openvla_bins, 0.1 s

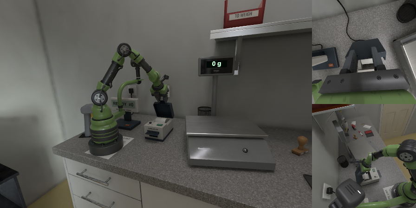R 41 -30 949, 27 67 69, 91 6 -42, 38. Camera 419, -5 -97 -25

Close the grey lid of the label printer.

124 139 119 131 128 127 86
